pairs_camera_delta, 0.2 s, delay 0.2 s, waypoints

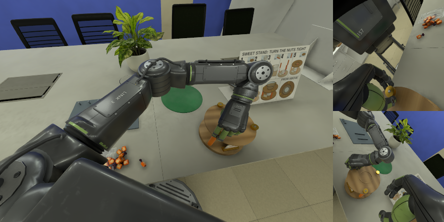R 436 -45 245, 1 66 75, -63 -58 51, 36, tips 15 21 125, 23 72 125, 6 73 125, -10 40 66, -22 39 60. L 198 79 425, 1 65 76, 50 -66 56, 19, tips 14 -30 124, 24 -64 126, 5 -64 126, -10 -43 56, -22 -41 51. Base. Head 20 50. Camera 505, 0 -64 -77

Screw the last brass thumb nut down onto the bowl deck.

R: position x=+0 y=-1 z=+0 rotation rx=+0.2 ry=+0.1 rz=-0.3 grip=+1 thumb thumb_x=+0 thumb_y=+0 thumb_z=+0 index index_x=+0 index_y=+1 index_z=+0 middle middle_x=+0 middle_y=+0 middle_z=+0 ring ring_x=+0 ring_y=+0 ring_z=-1 little little_x=+0 little_y=+0 little_z=+0 | L: position x=+1 y=+0 z=+0 rotation rx=+0.0 ry=+0.1 rz=+0.2 grip=+19 thumb thumb_x=+0 thumb_y=+10 thumb_z=+0 index index_x=+0 index_y=-10 index_z=+0 middle middle_x=+1 middle_y=-10 middle_z=+0 ring ring_x=+0 ring_y=+1 ring_z=+4 little little_x=+0 little_y=+1 little_z=+3 | base forward=+0 left=+0 turn_left=+0.0 | head pan=+0.0 tilt=-0.4
